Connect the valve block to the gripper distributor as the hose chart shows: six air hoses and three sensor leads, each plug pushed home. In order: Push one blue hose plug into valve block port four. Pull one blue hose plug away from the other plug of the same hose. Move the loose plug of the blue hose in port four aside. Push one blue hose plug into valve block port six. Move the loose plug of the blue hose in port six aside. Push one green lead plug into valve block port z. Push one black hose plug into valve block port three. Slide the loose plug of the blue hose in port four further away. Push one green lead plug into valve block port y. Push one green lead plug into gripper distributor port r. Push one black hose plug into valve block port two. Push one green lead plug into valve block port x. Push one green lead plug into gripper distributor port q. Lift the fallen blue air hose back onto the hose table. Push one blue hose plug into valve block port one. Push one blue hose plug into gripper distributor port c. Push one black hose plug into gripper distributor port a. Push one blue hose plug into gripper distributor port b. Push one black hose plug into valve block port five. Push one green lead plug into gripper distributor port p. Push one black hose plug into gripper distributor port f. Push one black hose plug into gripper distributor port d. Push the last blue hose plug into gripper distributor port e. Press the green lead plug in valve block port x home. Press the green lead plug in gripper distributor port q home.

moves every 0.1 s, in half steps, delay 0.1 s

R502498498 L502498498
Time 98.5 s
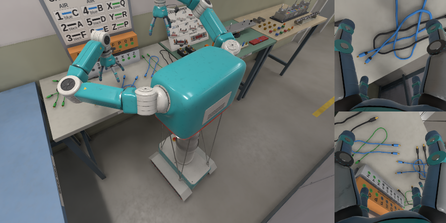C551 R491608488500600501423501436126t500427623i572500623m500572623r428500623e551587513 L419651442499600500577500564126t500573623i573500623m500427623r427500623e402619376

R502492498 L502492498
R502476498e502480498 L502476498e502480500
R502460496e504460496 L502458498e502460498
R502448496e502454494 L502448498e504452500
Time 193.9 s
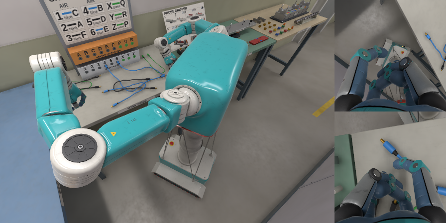C551 R517676484549586484419551528000t500516597i515500623m500484573r485500623e550620536 L411619353486598515434479572000t500484597i515500623m500515573r485500623e455578284

R483476515500536498500
R478476524498548498500 Lm500501505
R476480528498556498500
R474486530500560498500
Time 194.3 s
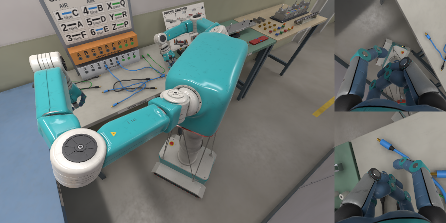C551 R514673487544585472428552546000t500516597i515500623m500484573r485500623e554617537 L411619353486598515434479572000t500484597i515500623m500515573r485500623e455578284

R472490530500560500500
R472492530498558500500
R472494530498558500500
R472498530498560500500
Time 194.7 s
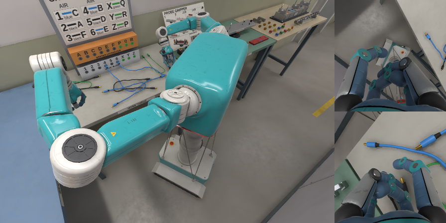C551 R506671494525584452460554574000t500516596i515500623m500484573r485500623e564614539 L411619353486598515434479572000t500484597i515500623m500515573r485500623e455578284

R472496532498560500500
R472496532498558500500
R472496530500558500500
R472498528500558500500
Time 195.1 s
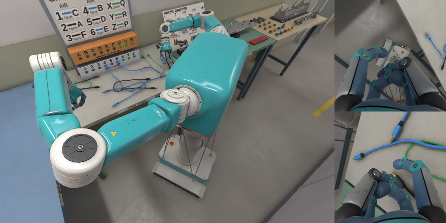C551 R499670501502583445497555583000t500516597i515500623m500484573r485500623e571613539 L411619353486598515434479572000t500484598i515500623m500516573r485500623e455578284

R472498528498558500500e526484500
R472496528498560502500
R472496528498560502500
R474498526498558502500
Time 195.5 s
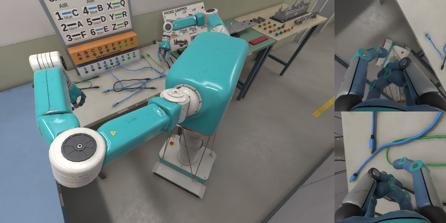C551 R492670508477582448534557575000t500516597i515500623m500484573r485500623e576609539 L411619353486598515434479572000t500484597i515500623m500515573r485500623e455577284

R472496528500558502500
R472498528500560502500
R472498526498560502500
R472496526498560502500
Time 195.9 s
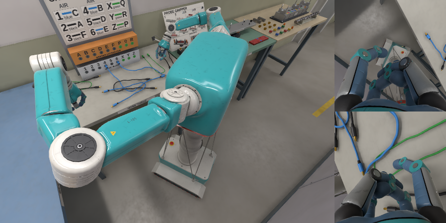C551 R486670513458582460559558556000t500516597i515500623m500484573r485500623e579607539 L411619353486598515434480572000t500484597i515500623m500515573r485500623e455577284

R472496526500560502500
R470496526500560502500
R470496524500560502500
R470498524500560502500
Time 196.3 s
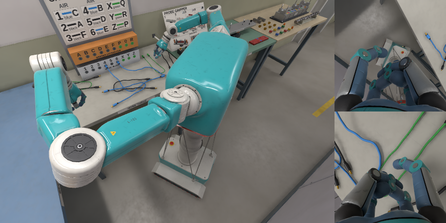C551 R479670520444581482577559525000t500516597i515500623m500484573r485500623e579606539 L411619353486598515434479572000t500484597i515500623m500515573r485500623e455577284

R468498527500560502500
R466496527500560502500
R466498527502560502500
R466502527502560504500
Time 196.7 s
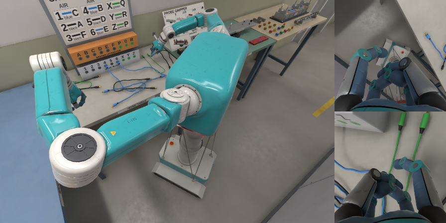C551 R470670527441580511578560485000t500516596i515500623m500484573r485500623e570613539 L411619353486598515434479572000t500484597i515500623m500515573r485500623e455577284

R466512527502558504500e441540493
R468532525500544502500
R471546520500526500500
R483542515500512500500
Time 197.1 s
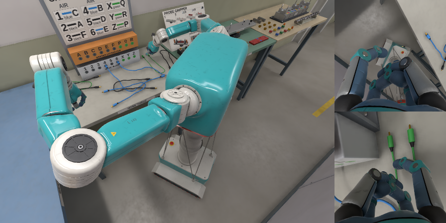C551 R463675532448579532567561458000t500516597i515500623m500484573r485500623e559622537 L411620353486598515434480572000t500484598i515500623m500516573r485500623e455578284

R492528507
R498512502
R500502500
hold
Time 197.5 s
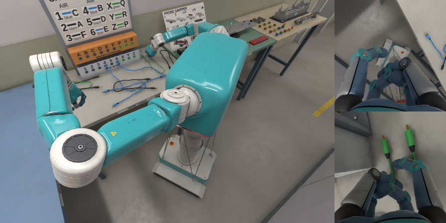C551 R461681534449579534566561456000t500516597i515500623m500484573r485500623e558625536 L411619353486598515434479572000t500484597i515500623m500515573r485500623e455578284

hold
R496500502
R492502507
R489504509
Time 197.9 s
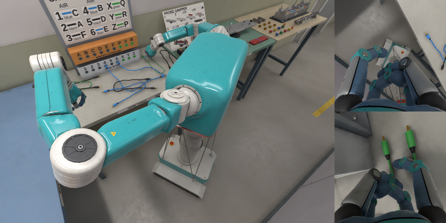C551 R460681535449579534566561456000t500516597i515500623m500484573r485500623e557625536 L411619353486598515434479572000t500484597i515500623m500516573r485500623e455578284

R487506509502498500500
R487508509
R489512511
R491514509
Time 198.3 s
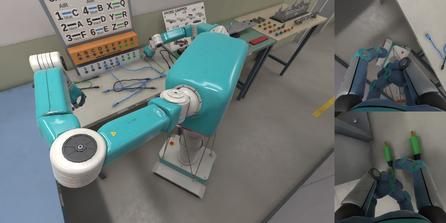C551 R457684537449579534566562457000t500516597i515500623m500484572r485500623e554627535 L411619353486598515434479572000t500484597i515500623m500515573r485500623e455578284

R492516507
R494512504
R496510504
R498510502i500500501r498500502
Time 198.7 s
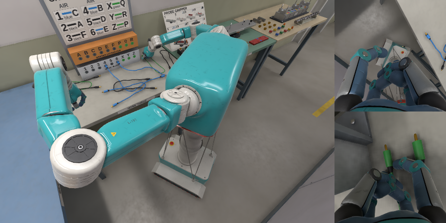C551 R455686538448578534566562458000t500516597i515500622m500484573r487500622e553628534 L411619353486598515434479572000t500484597i515500623m500515573r485500623e455578284

R500510502r496500503
Ri501500502
Ri502500502r494500503
Ri503500503r492500504
Ri489500496r510500497
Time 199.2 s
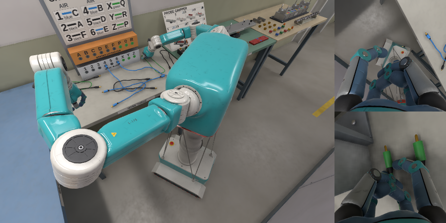C551 R455686538448578534566562458000t500516597i513500623m500484573r487500623e553628534 L412619353486598515434479572000t500484597i515500623m500515573r485500623e455578284

hold
hold
Ri497500500r502500500
Ri498501500r500501501
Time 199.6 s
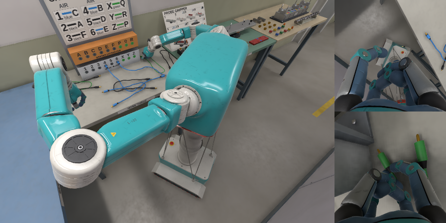C551 R455686538448578534566562458000t500516596i508500622m500484573r492500621e553628534 L411620353486598515434479572000t500484597i515500623m500515573r485500623e455578284

Ri499501500r499501501
hold
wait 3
Ri486500491r514500491
hold
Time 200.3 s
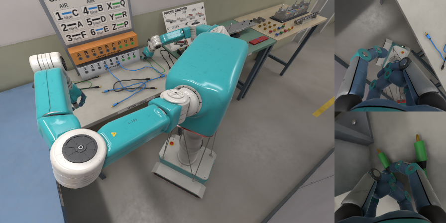C551 R455686538448578534566562458000t500516597i508500622m500484573r491500622e553628534 L411619353486598515434479572000t500484597i515500623m500515573r485500623e455578284

hold
Rt500507487
Ri488500493r512500493
Rt500507488
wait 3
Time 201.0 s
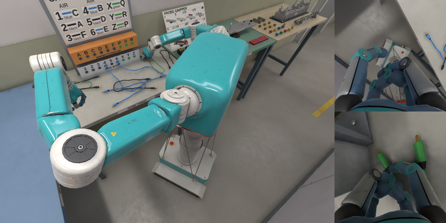C551 R455686538448578534566562458000t500516597i507500621m500484573r492500621e553628534 L411619353486598515434479572000t500484597i515500623m500516572r485500623e455578284

R504500500
R506490500
R514466503500500502500
R525440506502500506500
R537426507505500510500r513500492e544454519
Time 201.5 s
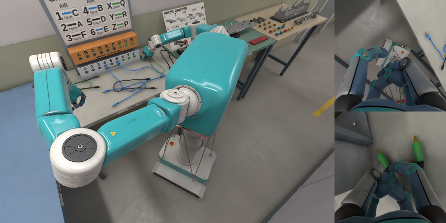C551 R456683539448578534566562458000t500516596i507500621m500484573r492500621e554627535 L411620353486598515434480572000t500484597i515500623m500515573r485500623e455578284

R543418507507500511500t500507487
R542412505509500511500
R540414503507500510500
R536412499504500506500t500507488r514500491
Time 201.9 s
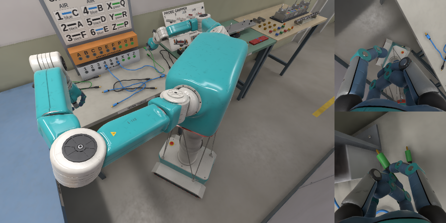C551 R464666541442572538560569461000t500516596i507500621m500484573r492500621e565616539 L411619353486598515434480572000t500483597i515500623m500515573r485500623e455578284

R531412492502502502500
R517422467500508500500
R503438442498516498500
R488464423498520496500e425504496
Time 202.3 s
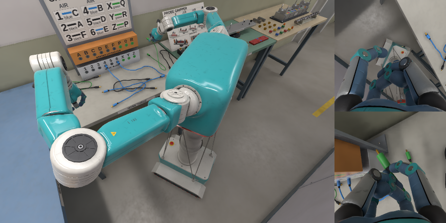C551 R471647536442570542557572459000t500516597i507500621m500484573r492500621e569607540 L411619353486598515434479572000t500484597i515500623m500515573r485500623e455578284

R475486414498524494500e399520490
R465500412496526494500e380530477
R457512417496528496500e379534467
R450524426496528496500e382522457
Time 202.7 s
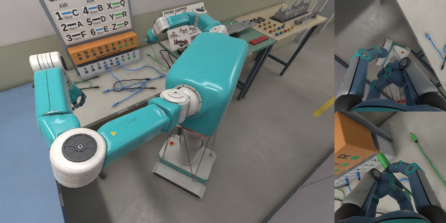C551 R466644520451573548552569449000t500516596i507500621m500484573r492500621e551610537 L411620353486598515434479572000t500484597i515500623m500515573r485500623e455578284

R445536436496526496500e394496454
R446552456496520496500e416496456
R454566475494514496500e445520464
R470576498487508493500 Lm500501505
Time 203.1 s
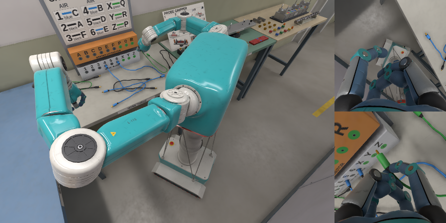C551 R455652506463576554543565438000t500516596i507500621m500484573r492500621e528612528 L411620353486598515434479572000t500484597i515500623m500516572r485500623e455578284

R481578516483504491500
R486568521485500493500
R488554521490498495500
R491536517
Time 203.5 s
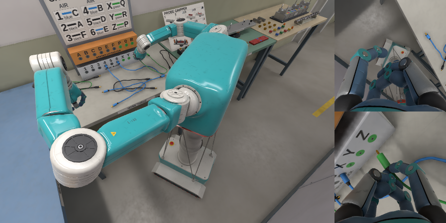C551 R449669508470583548544556430000t500516597i507500621m500484573r492500621e526620524 L411619353486598515434479572000t500484597i515500623m500515573r485500623e455578284

R495520510498500498500
R498506506
hold
hold
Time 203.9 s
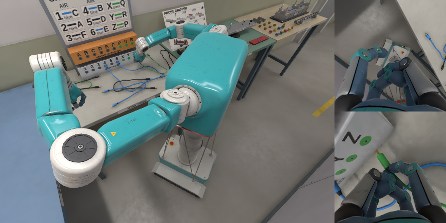C551 R448675511472584545546554429000t500516596i507500621m500484573r492500621e526622524 L411619353486598515434479572000t500483597i515500623m500516572r485500623e455578284

hold
R500496500500500502500
R498494502
R496492506502500502500
R496490506502498502500
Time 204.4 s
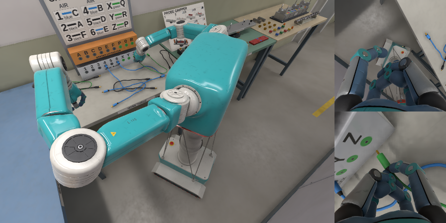C551 R447675511471584545545554429000t500516597i507500621m500484573r492500621e526622524 L411619353486598515434480572000t500484597i515500623m500515573r485500623e455578284

R496490506502498502500
R496490506502498502500
R497492508502500502500
R497494508502500502500
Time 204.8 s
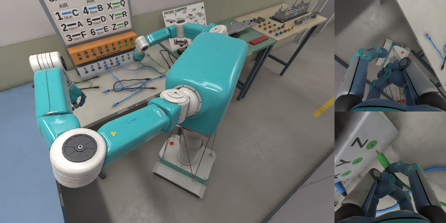C551 R446674513469583546545556430000t500516597i507500621m500484573r492500621e526621524 L411619353486598515434479572000t500483597i515500623m500515573r485500623e455578284

R497494508
R497496508
R495498508
R496500506
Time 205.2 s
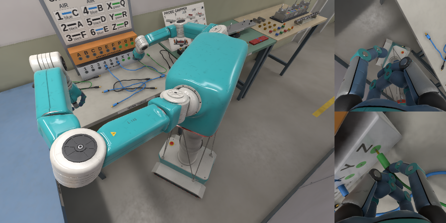C551 R445673515469582547545557431000t500516596i507500621m500484573r492500621e526621524 L411619353486598515434479572000t500484597i515500623m500516572r485500623e455578284

R498498504
R498498504
hold
hold
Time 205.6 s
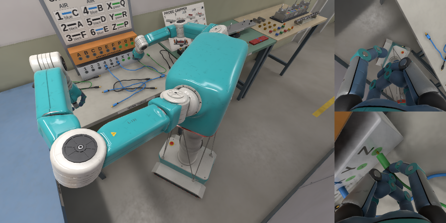C551 R444674515469583547545556431000t500516597i507500621m500484573r492500621e526621524 L411619353486598515434479572000t500484597i515500623m500515573r485500623e455578284

R497498508
R495498514
R493496517
R491496519t500508488
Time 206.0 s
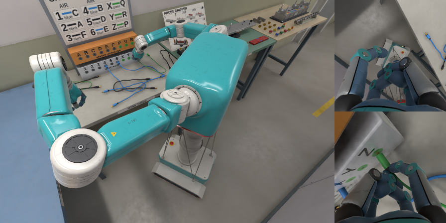C551 R444674516469583547545556431000t500516597i507500621m500484573r492500621e526621524 L411619353486598515434479572000t500483597i515500623m500516572r485500623e455578284

R490496521
R489498519
hold
Rt500507488
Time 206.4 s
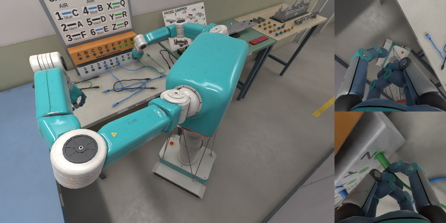C551 R443674517469583546546556431000t500516597i508500621m500485573r492500620e526621524 L412619353486598515434479572000t500484597i515500623m500515573r485500623e455578284

R495496512
R498496506
R502496502
R504496498
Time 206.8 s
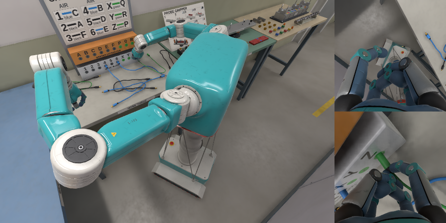C551 R443674517469583547545556431000t500516597i508500621m500484573r493500620e526621524 L411619353486598515434479572000t500483597i515500623m500515572r485500623e455578284

Rm500499505
hold
Rr514500491
hold
Ri502500499r498500498
Rt500507488i507500500r493500500
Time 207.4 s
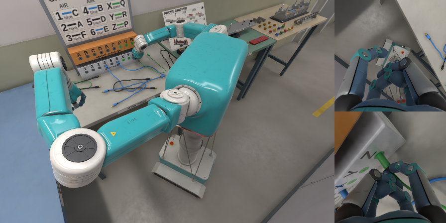C551 R443674517469582547545557431000t500516597i507500621m500485573r493500620e526621524 L411619353486598515434480572000t500484597i515500623m500515572r485500623e455578284

Ri507500500r493500500
Ri507500500r493500500
Ri505500501r495500502
Ri502500502r498500503
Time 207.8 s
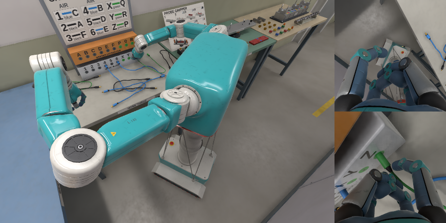C551 R444674517469582547545557431000t500516597i515500621m500485573r485500620e526621524 L411619353486598515434480572000t500483597i515500623m500515572r485500623e455578284

Ri500500502r500500503
hold
hold
Rt500507488
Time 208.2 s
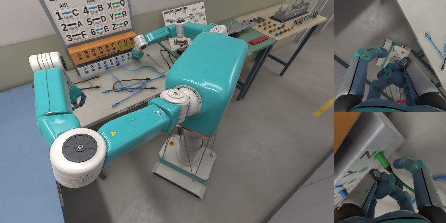C551 R444674517469582547545557431000t500516597i516500623m500484572r484500623e526621524 L411619353486598515434480572000t500484597i515500623m500516572r485500623e455578284

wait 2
R507486491
R513472483
R522458470498500498500
R530448454494500494500
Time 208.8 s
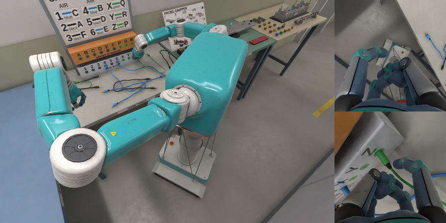C551 R445671515469582547545557431000t500516597i515500623m500484572r485500623e526620525 L411619353486598515434480572000t500483597i515500623m500515572r485500623e455578284

R537444437487500491500
R543450430483500489500
R536462443485500489500
R525474460489500493500
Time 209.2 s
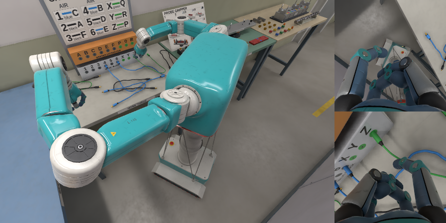C551 R453660503473588540548548426000t500516597i515500623m500484572r485500623e526616525 L411619353486598515434480572000t500483597i515500623m500516572r485500623e455578284

R512484479
R506494494498500498500
hold
hold
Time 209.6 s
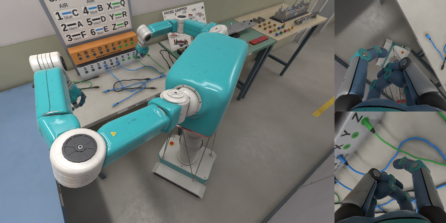C551 R456657497476590535550543424000t500516597i515500623m500484572r485500623e525615525 L411619353486598515434480572000t500483597i515500623m500515572r485500623e455578284

hold
hold
B500500497
B500500489
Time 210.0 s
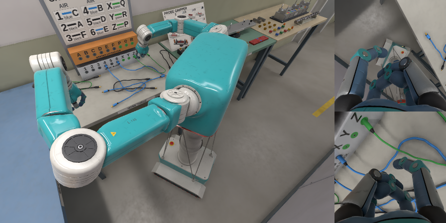C551 R456657497477591535550542424000t500516597i515500623m500484572r485500623e525615525 L411619353486598515434479572000t500483597i515500623m500516572r485500623e455578284

B500500475
R504496500 B500499461
L502496502 B500498451
R500498502 L498498504 B500497442
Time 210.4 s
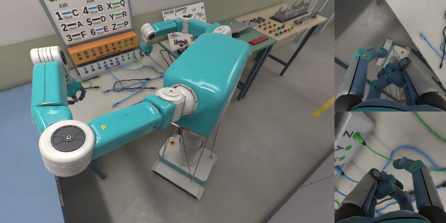C551 R467657505480591538542542420000t500516597i515500623m500484572r485500623e538615526 L407619366488598517442479579000t500483597i515500623m500515572r485500623e443578293

R500498502 B500496435
B500494429
R502498500 L502498500 B500491427
B500489426
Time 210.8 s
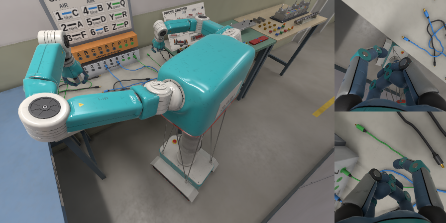C551 R487657516487591540526542413000t500516597i515500623m500484572r485500623e557615524 L403619391491598519457479588000t500483597i515500623m500516572r485500623e427578309

B499486429
B499484435
B498481443
B498479451
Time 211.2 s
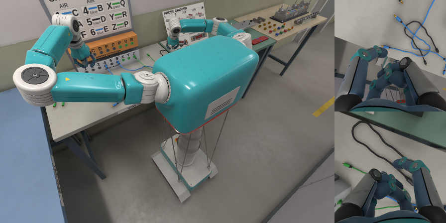C551 R513657526497591542507542410000t500517597i515500623m500484572r485500623e584615518 L403619422495598520477480595000t500483597i515500623m500516572r485500623e409578337

B498477456
B498475467
B498473478
L502496494 B498472486
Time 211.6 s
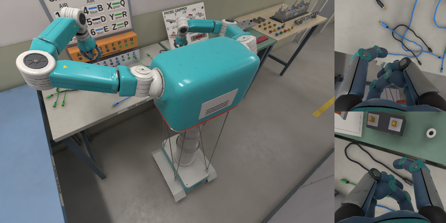C551 R526658528501591542497542409000t500516597i515500623m500484572r485500623e598615511 L406620437497598520488480597000t500483597i515500623m500515572r485500623e401578355

hold
R500496498
hold
hold
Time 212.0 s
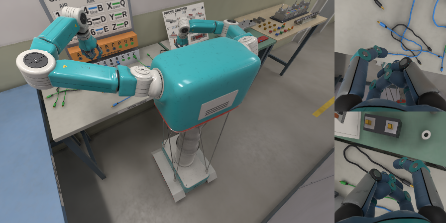C551 R527657528502591542496542409000t500516597i515500623m500484572r485500623e599615510 L406620437498598520489480597000t500483597i515500623m500516572r485500623e401578355

hold
hold
hold
hold
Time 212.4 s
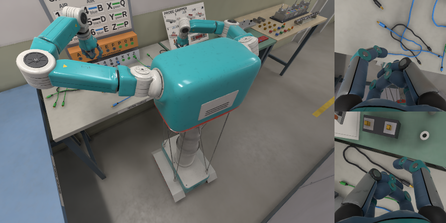C551 R528657527502591542496542409000t500516597i515500623m500484572r485500623e600615509 L407619437498598520489479597000t500483596i515500623m500515572r485500623e401578355

hold
R518484497498492500500 L514510505502512500500 B500500500
R538470497496482500500 L527524516506524500500
R566454497492474501500 L544538525508538499500
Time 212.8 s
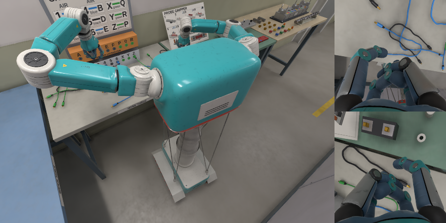C551 R532655527501591541499541409000t500516597i515500623m500484572r485500623e603614508 L409622439500598521496479598000t500483597i515500623m500516572r485500623e401578356

R574442496490464499500 L548548530510546499500
R580436496490458499500 L553556534512550499500
R588432493488456499500 L557556532512552497500
R596430493488458497500 L559556536512554495500
